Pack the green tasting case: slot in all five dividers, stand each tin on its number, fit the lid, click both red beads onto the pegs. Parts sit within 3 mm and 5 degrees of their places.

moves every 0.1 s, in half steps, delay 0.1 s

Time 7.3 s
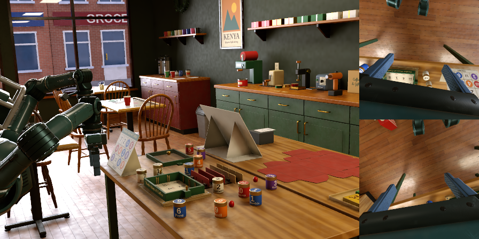C511 R423603580500600500470500595110e403561509 L399583664501600500469500595110e336544701

hold
R500496500 L500496500
R500488500e500488500 L500488500e500488500
R500476500e500474500 L500476500e500474500
R500466500e500464500 L500466500e500464500
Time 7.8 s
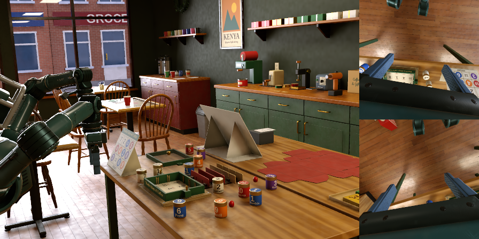C511 R423601580500600500470500595110e403561509 L399581664501600500469500595110e336544701

R500456500e500460500 L500456500e500460500
R500446500e498456502 L500446500e502456498
R500452500e500456502 L500452500e500458498
R500460500e500458500 L500460500e500460500
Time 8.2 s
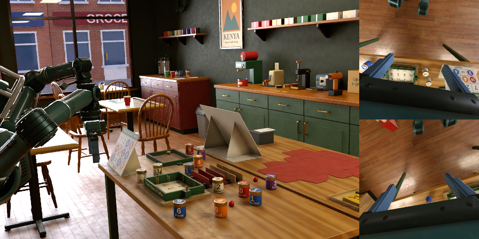C511 R423591580501600500470500595110e403552509 L399571664501600500469500595110e336535701

R500462500e500460500 L500462500e500460500
R500462500e500460500 L500462500e500460500
R500460500e500460500 L500460500e500460500
R500458500e500460500 L500458500e500460500
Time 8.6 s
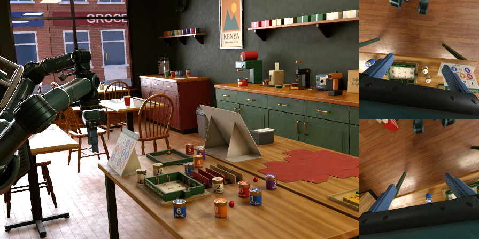C511 R423582580500600500470500595110e403543510 L399562664501600500469500595110e336526701

R500460500e500460500 L500462500e500460500
R500462500e500460500 L500462500e500460500
R500462500e500460500 L500460500e500460500
R500460500e500460500 L500460500e500460500
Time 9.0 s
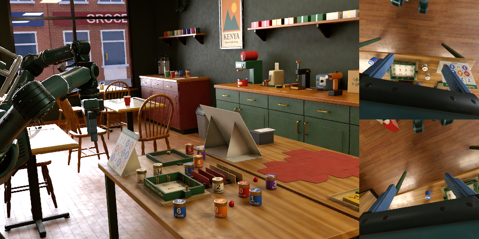C511 R423575580500600500470500595110e403534510 L399555664501600500469500595110e336517701

R500460500e500460500 L500460500e500460500
R500460500e500460500 L500460500e500460500
R500460500e500460500 L500460500e500460500
R500462500e502460500 L500462500e500460502
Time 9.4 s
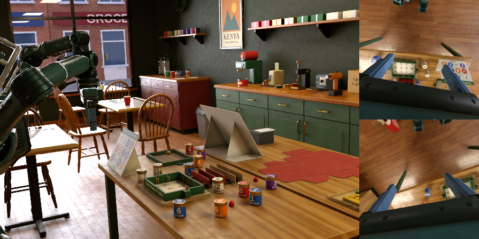C511 R423566580500600500470500595110e403525510 L399546664501600500469500595110e336509701

R500466500e502460498 L500466500e500460502
R500476500e502466498 L500476500e501464504
R500486500e502480498 L500486500e500480502
hold
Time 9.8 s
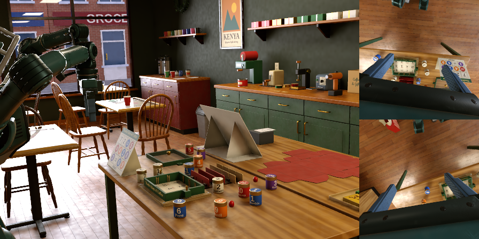C511 R423558580501600500470500595110e403517509 L399538664501600500469500595110e336500701

hold
hold
hold
hold
L500500500 B502500500
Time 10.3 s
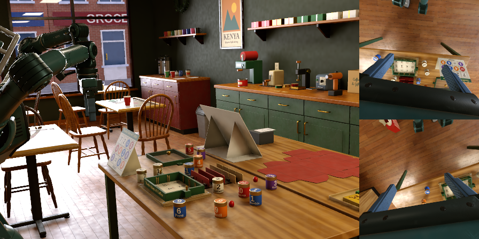C511 R423558580500600500470500595110e403516509 L399538664501600500469500595110e336499701

B509500502
B518499503
B528499505
B537498507
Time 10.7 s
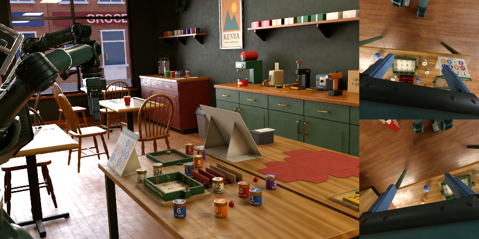C511 R426558582501600500470500595110e407516511 L402538665501600500468500595110e339499702

B545498508
B551498509
B557498510
B562498511
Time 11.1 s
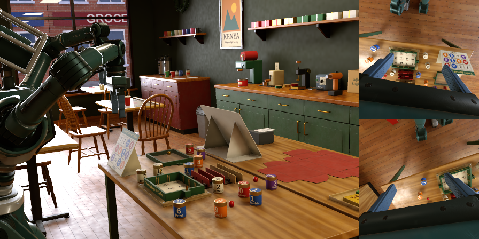C511 R448558591501600500467500594110e427516518 L421538674501600500466500594110e354499708

B566498512
B568498513
B569497513
B569497512
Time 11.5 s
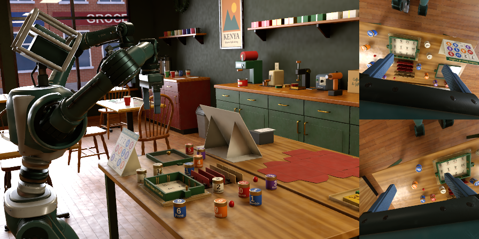C511 R476558604500600500463500593110e457516530 L446538686501600500462500593110e377499717

B567498512
B563498511
B559498511
B554498510
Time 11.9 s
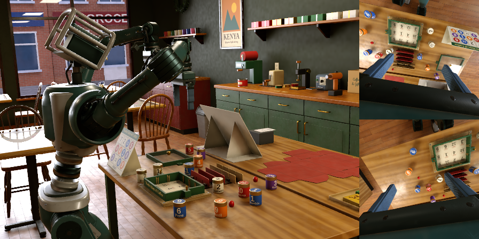C511 R501558616500600500461500592110e487516543 L468538697501600500460500591110e401499727

B547498509
B539498507
B530499505
B522499504
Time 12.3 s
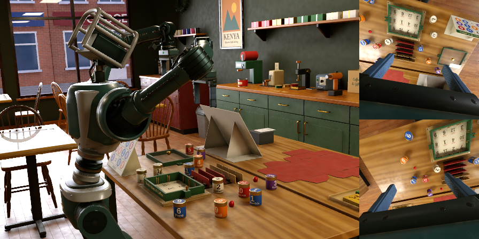C511 R522558627500600500458500591110e509516553 L487538707501600500457500590110e418499735

B512500502
hold
hold
hold
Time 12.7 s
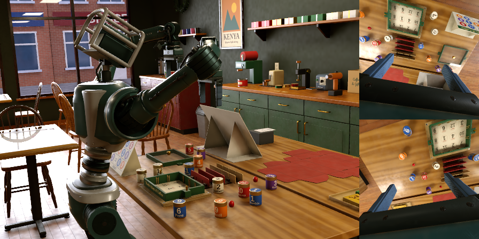C511 R526558630500600500457500591110e515516556 L491538710501600500456500590110e423499738

hold
hold
hold
hold
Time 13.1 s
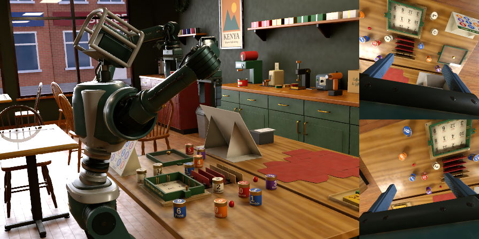C511 R526558630500600500457500591110e515516556 L491538709501600500456500590110e423499738

L512520500500494500460
L526542501500486502460
L538562501498476502460
L544572500498468502460e538510495
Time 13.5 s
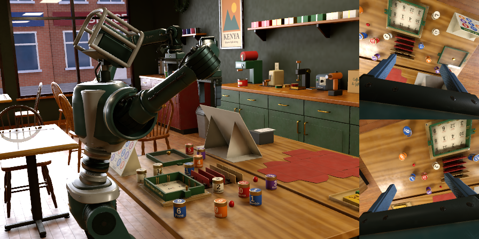C511 R525558629501600500457500591110e515516556 L493542709500600500452500588099e425500738

L546578500499464504460e541510491
L546578500496462502460e545512492
L549578502496462502460e549526504
L549576502496462502460e554536509
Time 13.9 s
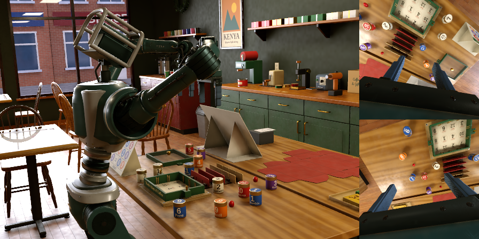C511 R526558629501600500457500591110e515516556 L505561709498600498428500570059e434503736

L548576500496464502468
L548578500498464500500e551540502
L548576500498462500500e549546504
L546576500496462501500
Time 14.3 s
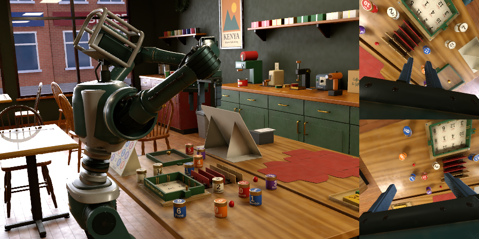C511 R526558629500600500458500591110e515516556 L515578710497600495412500547023e446511737

L546576500496462501500
L548578500496464501500e546554498
L549578502496464501500e544558498
L549578502496462501500
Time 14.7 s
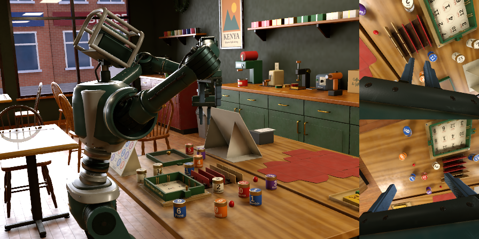C511 R526558629501600500458500591110e515516556 L526595710498600490402500521022e456521737

L550576500496462501500
L550576500496464499500
L548576500496464499500e535566489
L548576500496462499500
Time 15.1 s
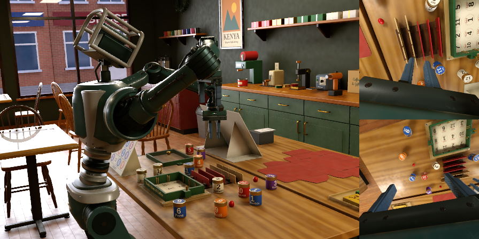C511 R526558629501600500457500591110e515516556 L537612710501599487400500492022e466533734

L549578502498462498500
L548578500498464498500
L546578500496466499500
L540574501498470496500
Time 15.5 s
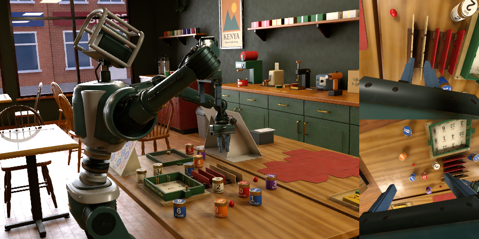C511 R526558629501600500457500591110e515516556 L547629710505599485406499465022e473548729

L526558501499482496500
L514542500
L504526501
L500518500
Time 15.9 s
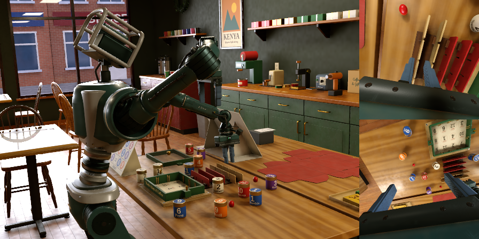C511 R526558629501600500457500591110e515516556 L552640710508598484411500455022e477560723

L500508502
hold
hold
hold
L498514500
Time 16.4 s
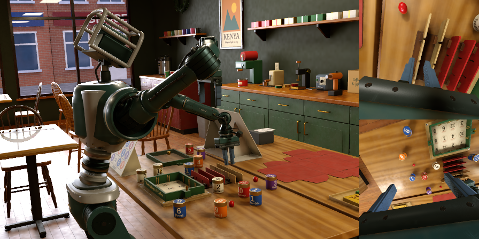C511 R526558630500600500457500591110e515516556 L552642710508598485411500455022e477562722

L496528502
L496538501
L498536500
L500526500
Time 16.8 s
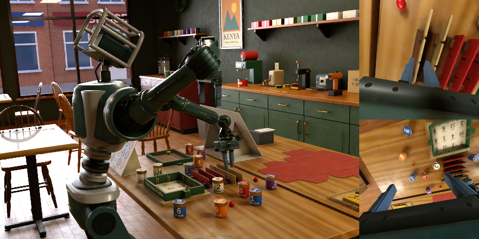C511 R526558630500600500457500591110e515516556 L552647710508598484411500455022e477565722

L500516500
L500508500
hold
hold
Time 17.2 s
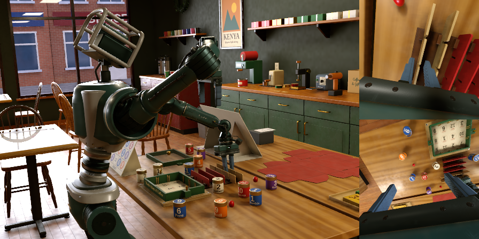C511 R526558629500600500457500591110e515516556 L552651710508598484411500455022e478569720

L500500500500500500478
hold
hold
hold
hold
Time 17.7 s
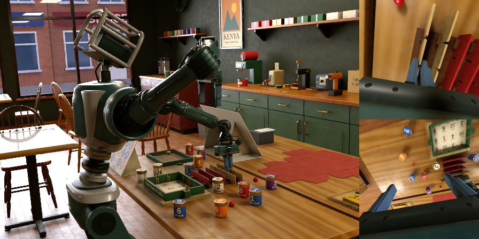C511 R526558629500600500457500591110e515516556 L552651710508598485411500455004e478569720

hold
hold
hold
L500474500
L496450497
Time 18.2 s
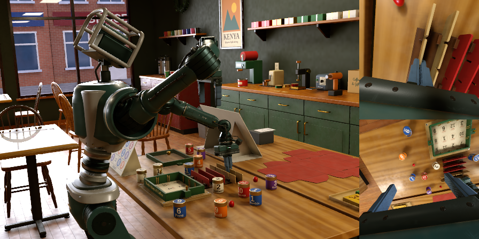C511 R526558629500600500457500591110e515516556 L552651710508598484411500455003e478569720

L476438485
L452440470e473426554
L430450457
L414464447498500502500
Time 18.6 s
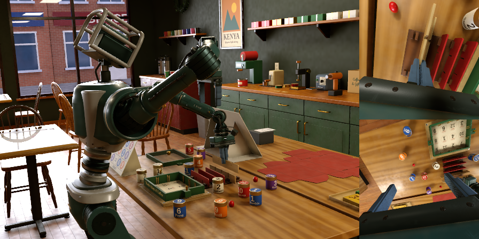C511 R526558629500600500457500591110e515516556 L547639707509598485411501455003e474556728

L404478442
L403486440e468458530
L403490438e473468524
L403494438e480472515
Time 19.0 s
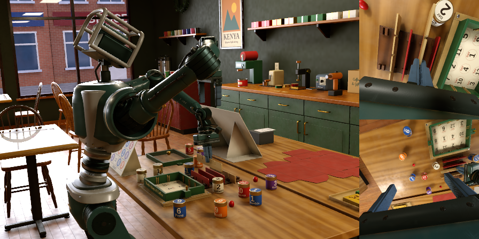C511 R526558629500600500457500591110e515516556 L527634695508598485411500455003e467542737

L403498440e485476508
L403502440e492480501
L408506441
L414510447e505498493
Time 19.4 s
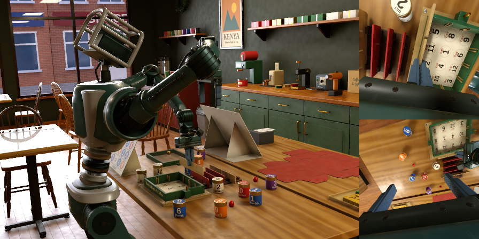C511 R526558630500600500457500591110e515516556 L504633681508598484411500455003e463536739

L441518461e506518501
L469524480
L489524493
L498520498
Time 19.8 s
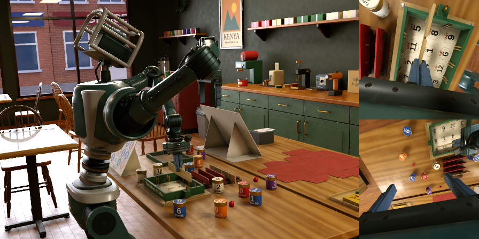C511 R526558630500600500458500591110e515516556 L493637674508598484411500455003e465538737

L500510500
L500504500500502500500
hold
hold
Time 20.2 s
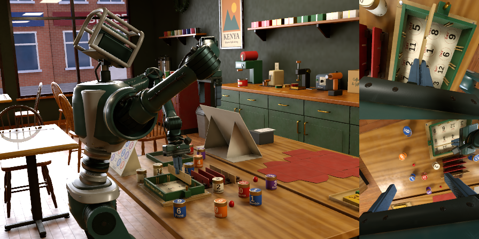C511 R526558630500600500457500591110e515516556 L493639674508598484410500456003e465540737

L498504502500498498500
L497508504502498498500e497514508
L496514502e498524512
L498518502e499528510
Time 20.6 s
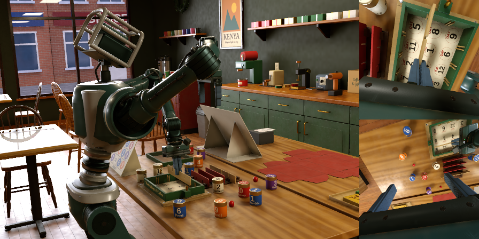C511 R526558629500600500457500591110e515516556 L492641674509598485411501455003e465541738

L500520500
L500522500
L500530500
L500534500e502536504
